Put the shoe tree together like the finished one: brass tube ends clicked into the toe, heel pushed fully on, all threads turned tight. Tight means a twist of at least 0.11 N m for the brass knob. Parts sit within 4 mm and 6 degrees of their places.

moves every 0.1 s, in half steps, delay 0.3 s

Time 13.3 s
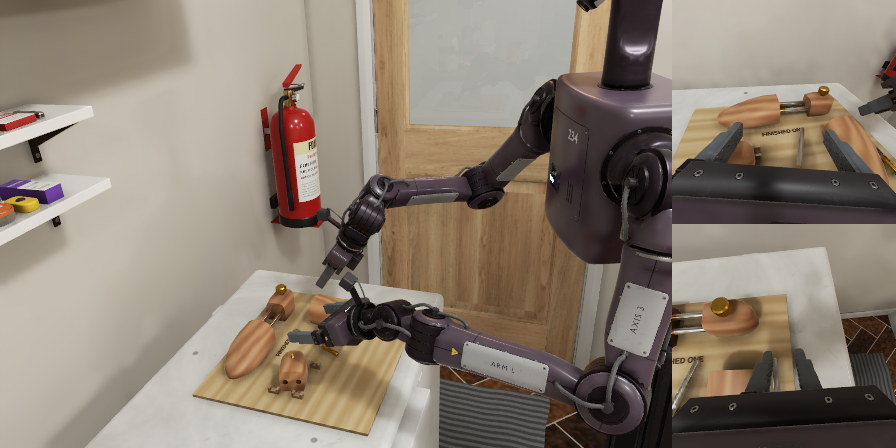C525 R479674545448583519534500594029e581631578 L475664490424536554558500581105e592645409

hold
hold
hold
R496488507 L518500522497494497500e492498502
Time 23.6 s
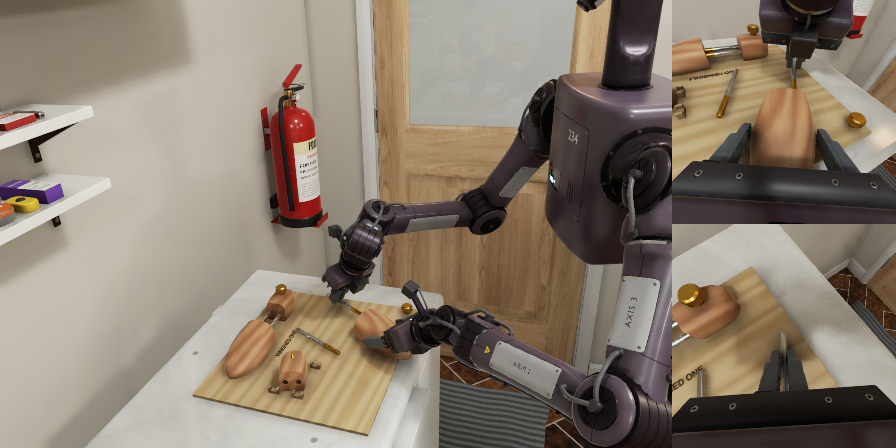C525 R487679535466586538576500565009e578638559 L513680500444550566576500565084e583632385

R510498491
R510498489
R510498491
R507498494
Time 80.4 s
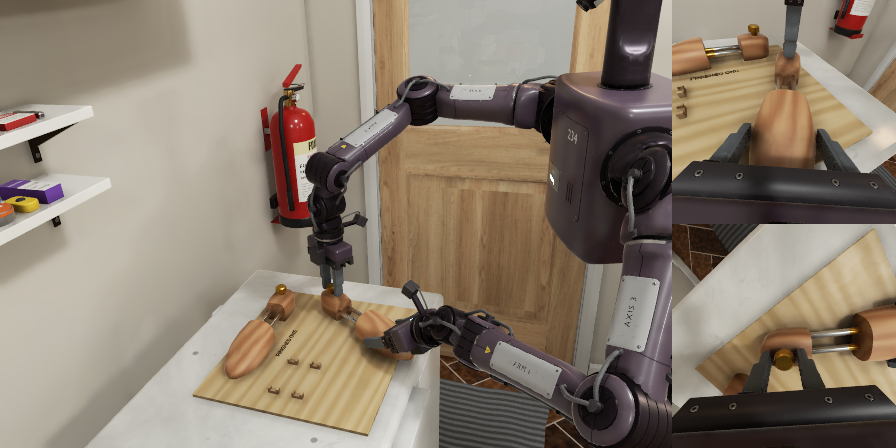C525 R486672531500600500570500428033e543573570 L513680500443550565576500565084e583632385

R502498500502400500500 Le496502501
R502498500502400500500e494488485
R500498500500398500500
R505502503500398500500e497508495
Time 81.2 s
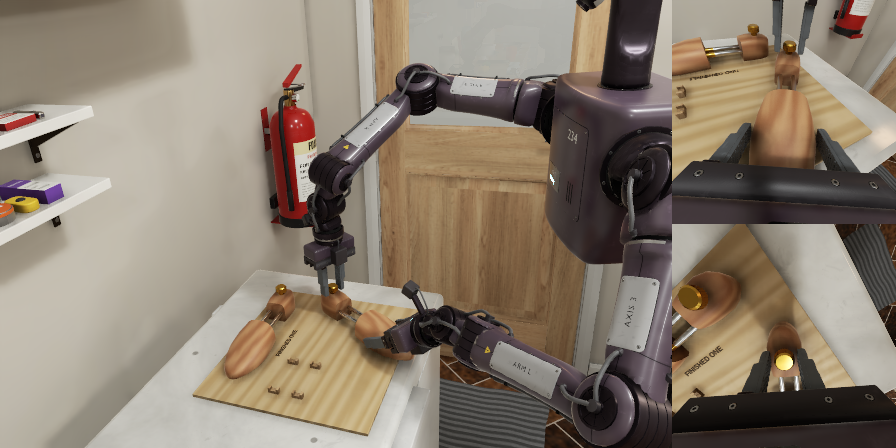C525 R486672531500600500572500570033e542566567 L513680500444550565576500565084e583631385

R504500501500398500500e496504493
R504498499500398500500e496504493
R502498500500400500500e496508493
R502500500500398500500
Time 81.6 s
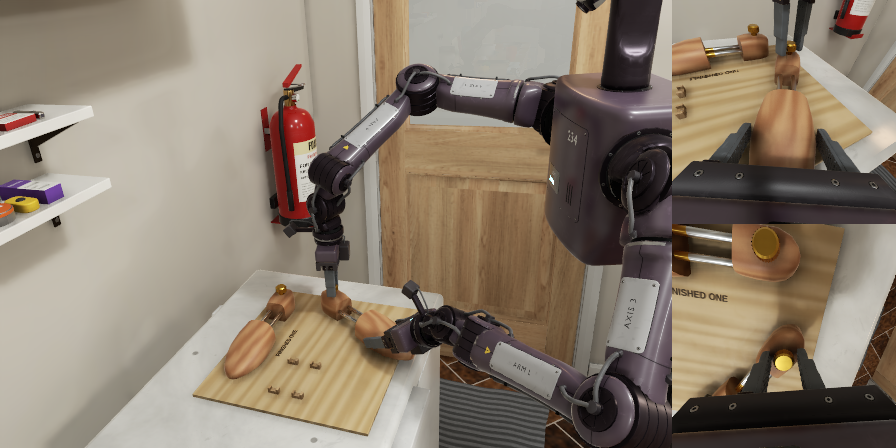C525 R486672531500600500501500600033e542566567 L513680500444550565576500565084e583632385

R502498500500398502500e500500498
R504498499500398502500
R504498501500398500500e496506493
R502496500500398500500e497512497
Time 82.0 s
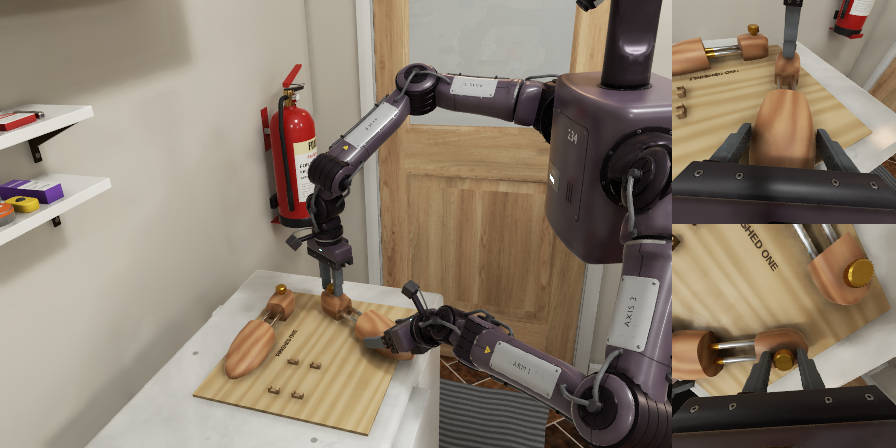C525 R486672531500600500430500571033e541566567 L513680500444550565576500565084e583632385

R502500501500400500500
R502500500502398500500
R502496500502422500500
R502496500500464500500
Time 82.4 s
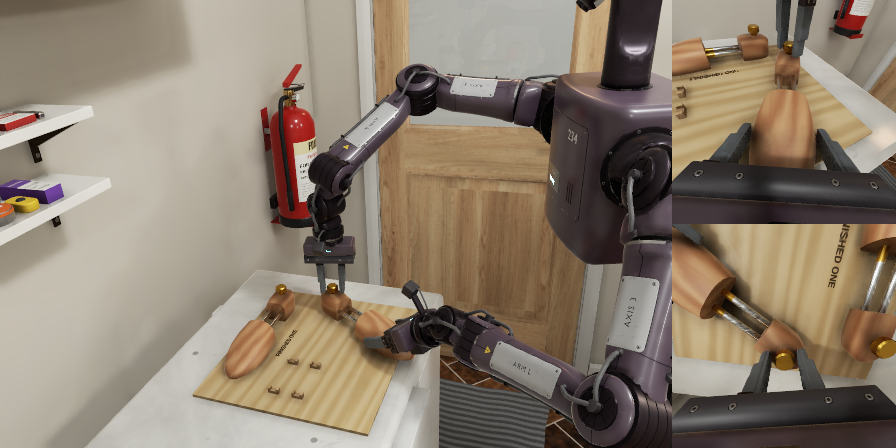C525 R486672531500600500400500501033e542566567 L513680500444550565576500565084e583632385

hold
hold
R502500501500500500467
hold
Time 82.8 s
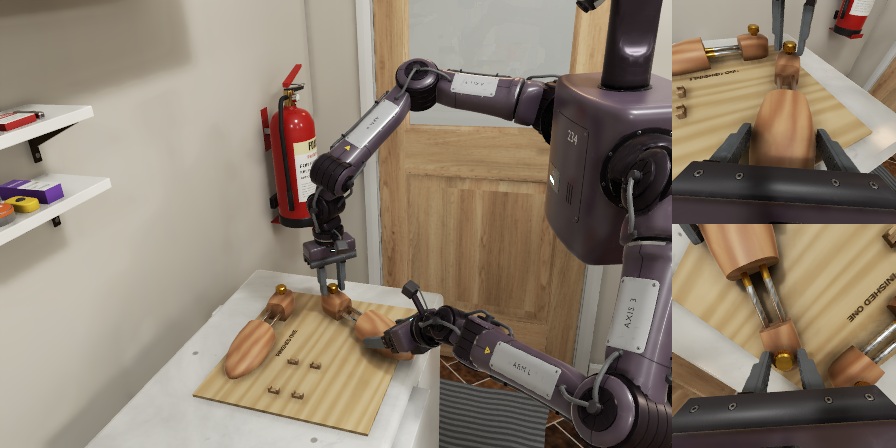C525 R486671531500600500410500457033e541563565 L513680500444550565576500565084e583632385

hold
hold
hold
hold
R502498500500508500500
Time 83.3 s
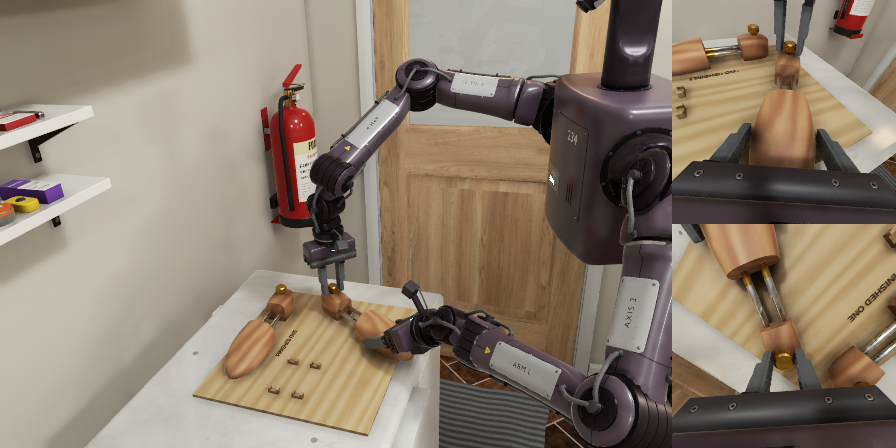C525 R486672531500600500410500457024e541563565 L513680500444550565576500565084e583632385

R502498500500546500500
R502498500500586500500
R502498500500602500500
R502498500500604502500
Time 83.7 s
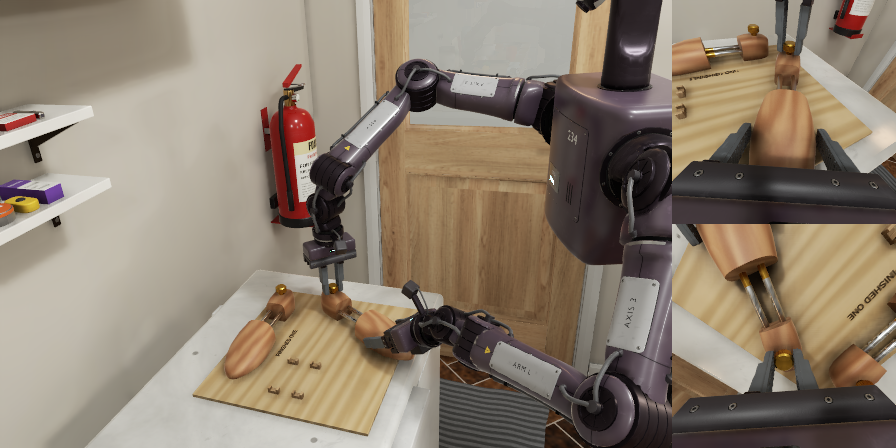C525 R486672531500600500404500471023e541564566 L513680500444550565576500565084e583632385

R504498499499606502500
R504498499498606500500
R501498498500604500500
R501498498500606500500
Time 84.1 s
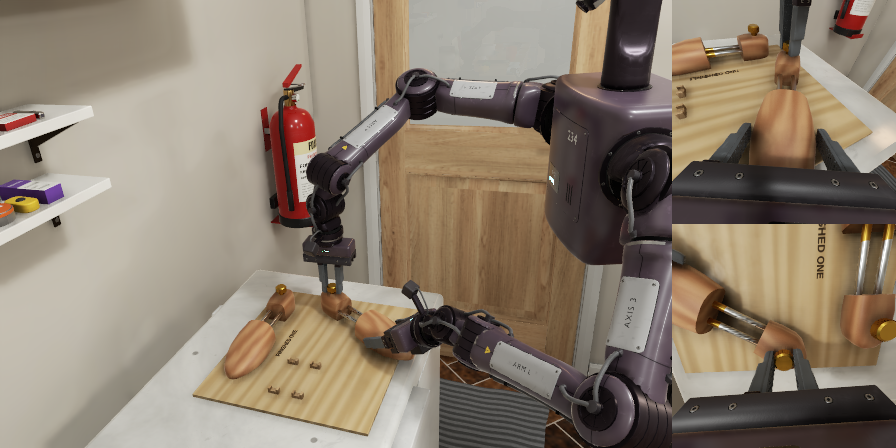C525 R486672531500600500408500539023e542568568 L513680500444550565576500565084e583632385

R502498500500606500500
R502498500500606500500
R502498500500606502500e497506497
R504498499500604502500e501496498
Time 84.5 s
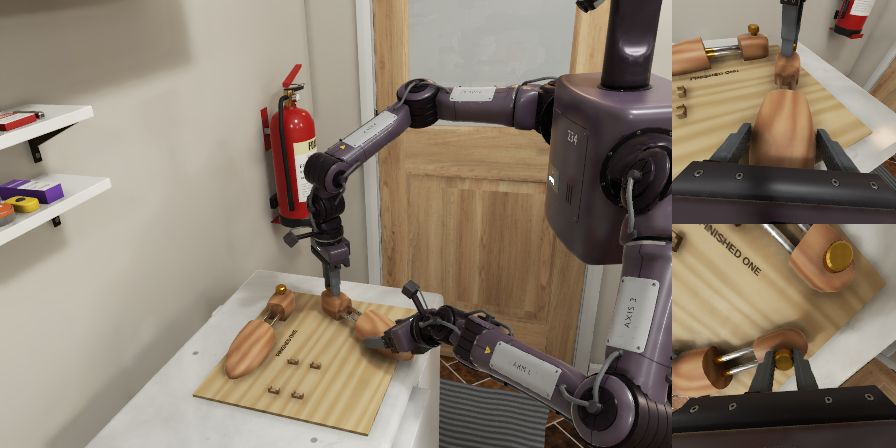C525 R486672531500600500466500594023e543574570 L513680500444550565576500565084e583632385

R502498500498604500500e500500498
R502498500498606500500e497502497
R502498500500606500500e499500494
R502498500500606500500
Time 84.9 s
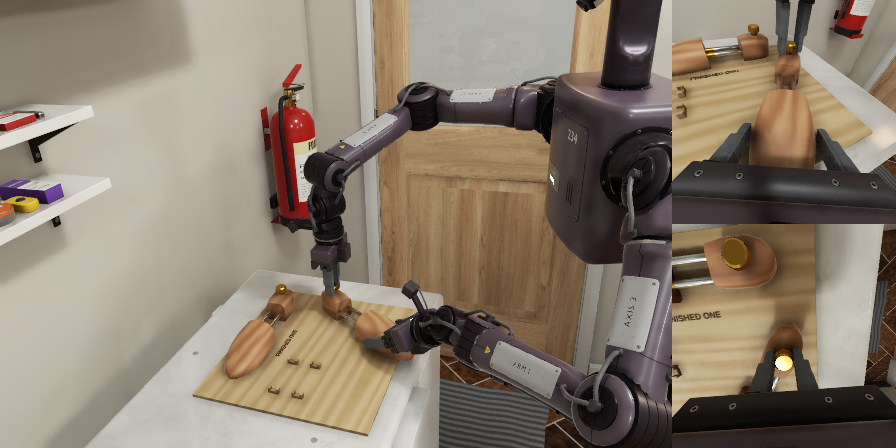C525 R486672531500600499553501585023e543576571 L513680500444550565576500565084e583632385

R502498500500606500500e499502494
R502498500500606500500
R502498500500606502500e497500495
R504498499500606500500e496496493
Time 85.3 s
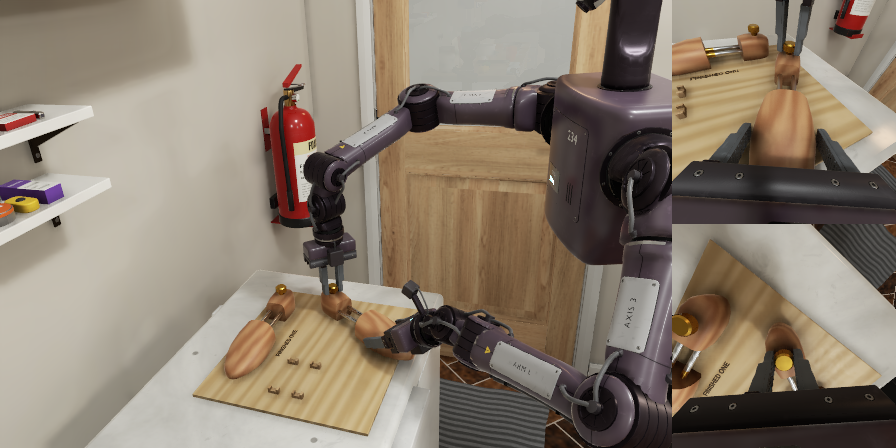C525 R486672531500600500598500519023e543577572 L513680500444550565576500565084e583632385

R502498500500604500500e498500492
R501498498498598500500e497504495
R502498500498562500500
R502498500500524500500
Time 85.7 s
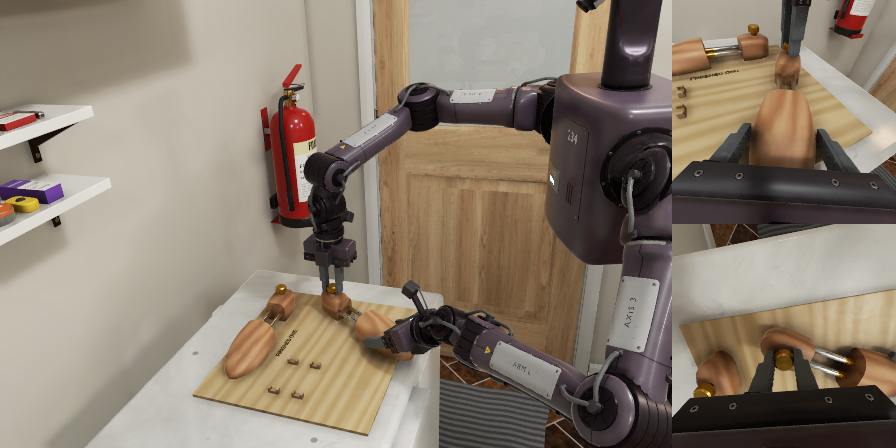C525 R486672531499600500587501451023e543577571 L513680500444550565576500565084e583632385

hold
hold
R504498499500500500525 L502500500500498500522
hold
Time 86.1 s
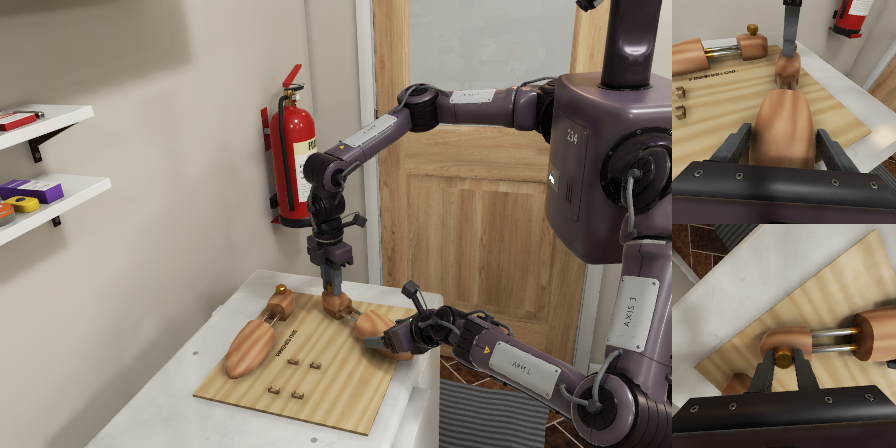C525 R486672531499600500563501423025e543577571 L513680500444550566576500565084e583631384

hold
R504498501500502500500
hold
hold
R502496500 L503494497
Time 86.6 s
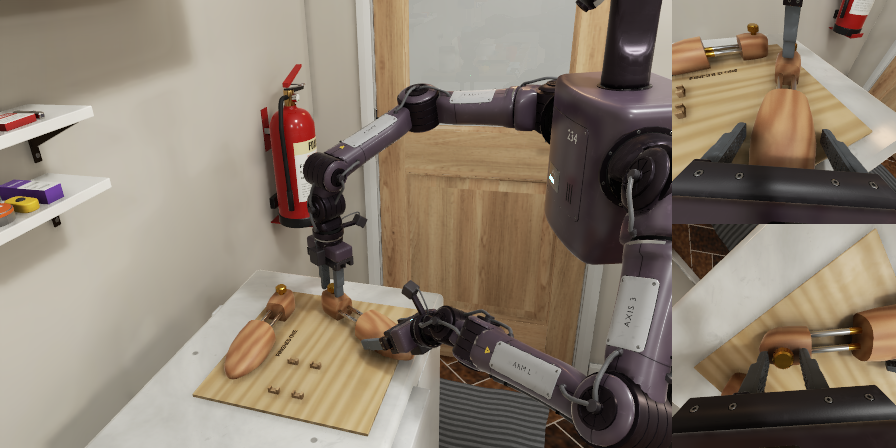C525 R486672531499600500563501423046e543577571 L513680500444550565576500565103e583632385

R502476500e497478495 L512472489
R502452501e498456500 L519448479
R503434514e506442507 L527432468
R504432532e512448514 L532424465
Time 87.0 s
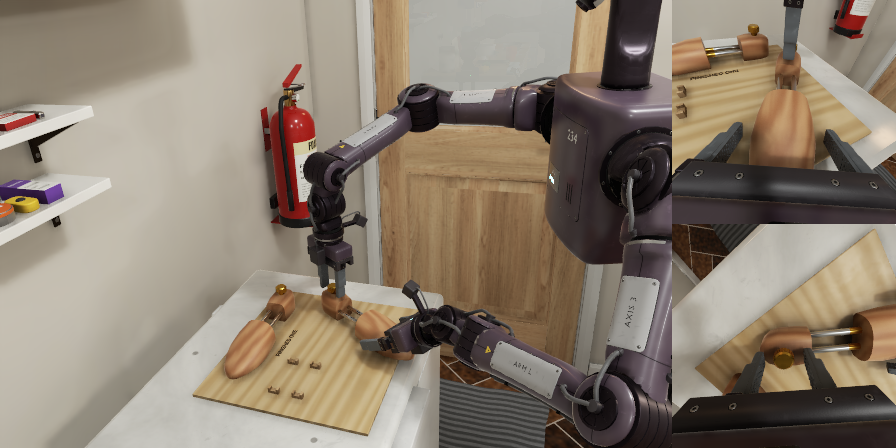C525 R486670531500600500563500422050e543575571 L514678499444550565576500565106e583631383

R503442553e519466526 L529432470
R503458567e522472529 L521446478
R502472564e518474520 L510470491
R502480547e514480513 L504490499
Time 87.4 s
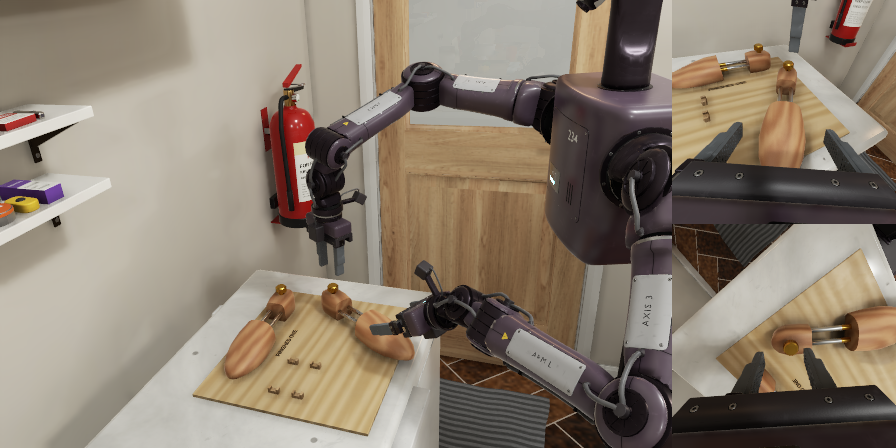C525 R486657536499600500563501422050e545566574 L519664493443550565576500565106e585625375

R502488524
hold
hold
R504498499
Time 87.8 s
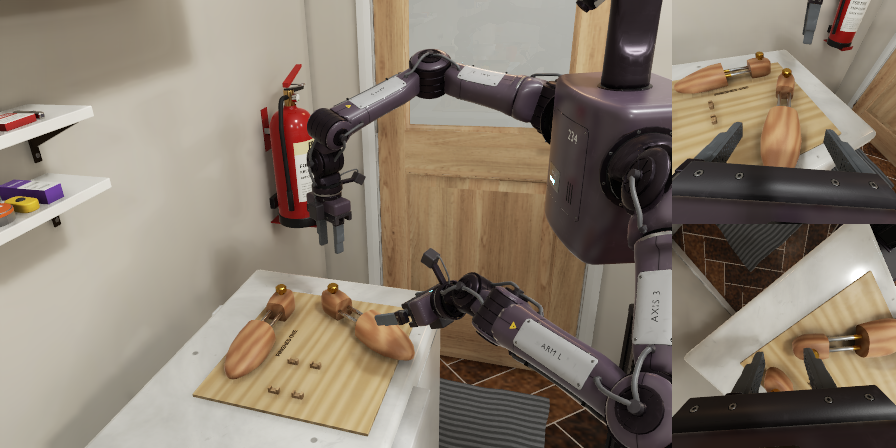C525 R486652548499600500563500422050e550560580 L521659491444551565576500565106e586621371

hold
hold
L502500501
hold
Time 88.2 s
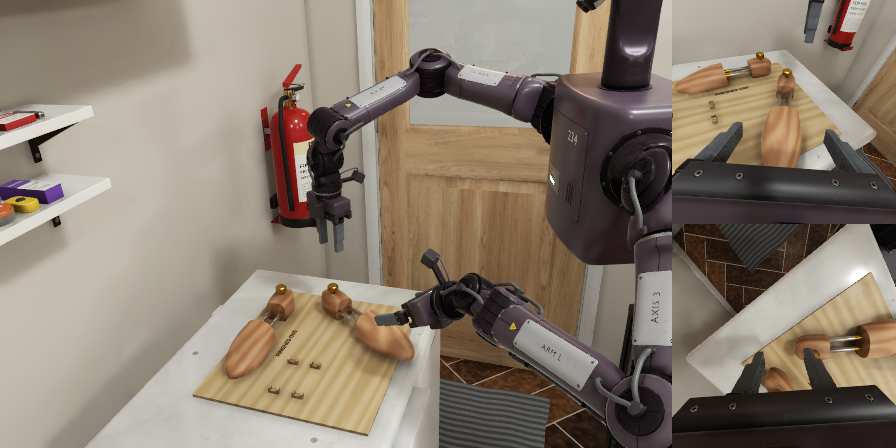C525 R486651548499600500563501422050e550560580 L521659490443550565576500565106e586621371

hold
L502500500
hold
hold
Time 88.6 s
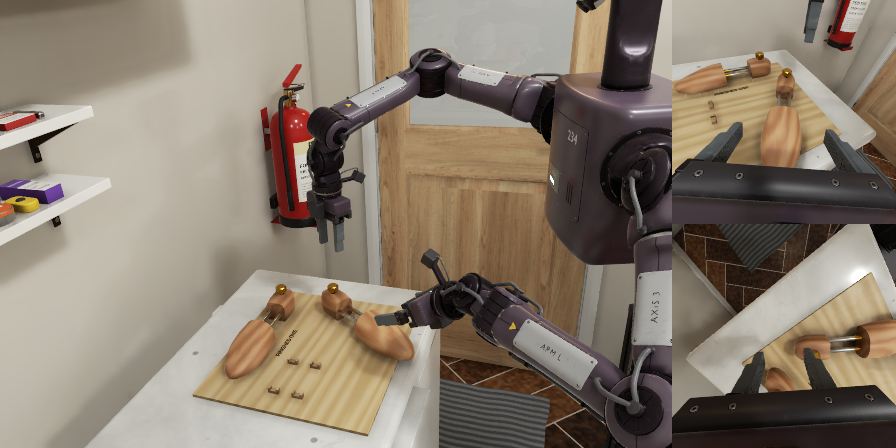C525 R486651548499600500563501422050e550560581 L521659491444550565576500565106e586622371

hold
hold
hold
hold
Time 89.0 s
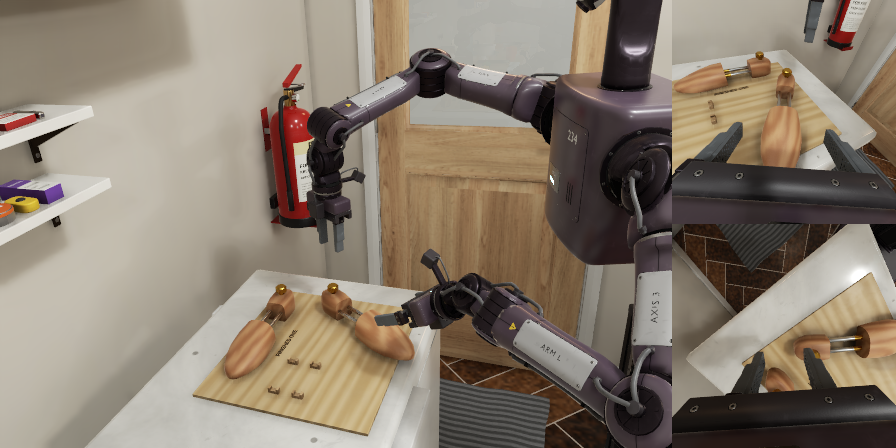C525 R486652548499600500563501422050e550560580 L521659491444550565576500565106e586622371

hold
hold
hold
hold
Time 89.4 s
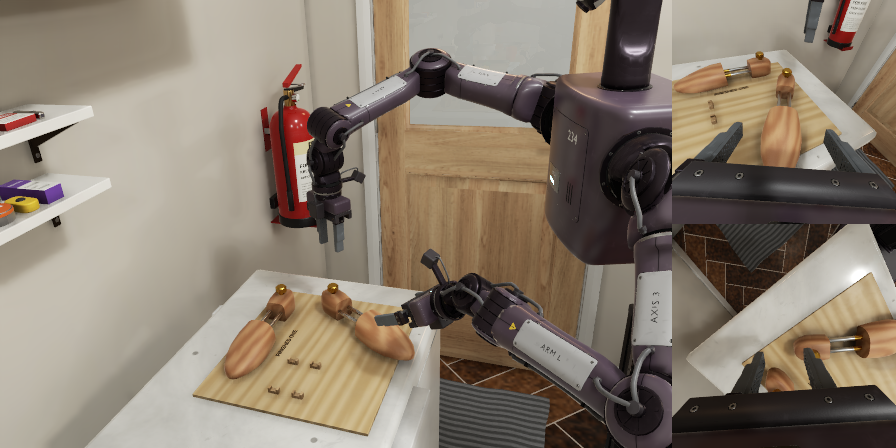C525 R486652548499600500563501422050e550560580 L521659491444550565576500565106e586622371

done
